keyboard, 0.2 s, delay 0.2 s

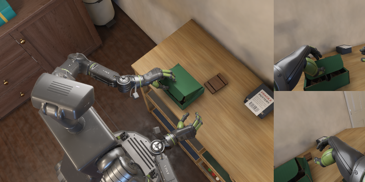R 69 1329 402, 35 34 87, 91 -35 -23, 30, tips 15 24 125, 24 69 125, 6 69 125, -10 40 66, -21 39 59. L -24 1318 564, 73 67 -12, -62 59 -52, 35, tips 15 -21 124, 23 -72 125, 6 -71 125, -10 -40 66, -21 -39 59. Base. Camera 1450, -13 92 37, 99 14 0

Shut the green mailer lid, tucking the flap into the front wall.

R> d14 r9 s14 k5 q5 l5 x1 L> a2 f9 i6 l7
